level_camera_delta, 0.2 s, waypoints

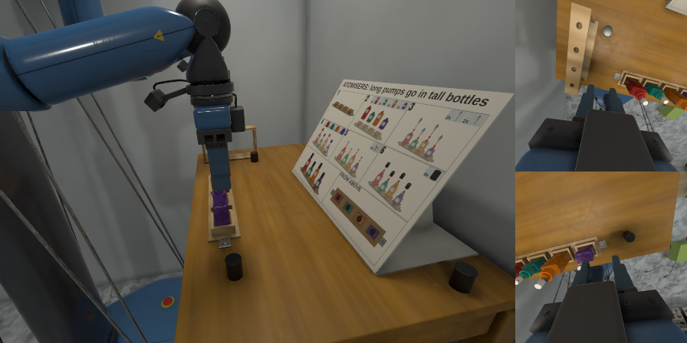R -71 172 384, 0 100 1, 12 0 -99, 41. L -131 123 788, 0 100 0, 26 0 -97, 27. Base. Camera 315, -2 40 92, 100 5 0

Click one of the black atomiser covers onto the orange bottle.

R508526464500502500500 L500500500 B500500500
